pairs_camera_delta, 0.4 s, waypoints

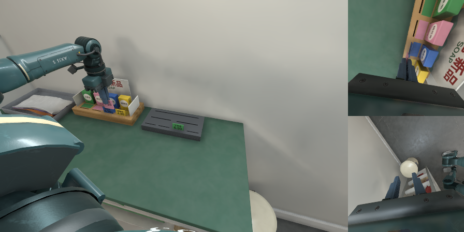R 457 167 269, 18 68 71, -60 65 -47, 32. L -279 -64 653, 0 76 65, 27 -63 73, 2. Base. Head 36 40. Camera 486, 0 -77 -64

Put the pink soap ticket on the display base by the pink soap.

R: position x=+0 y=+0 z=+0 | L: position x=-62 y=-11 z=+15 rotation rx=+0.1 ry=-0.1 rz=+0.1 grip=+2 | head pan=-0.1 tilt=+0.0
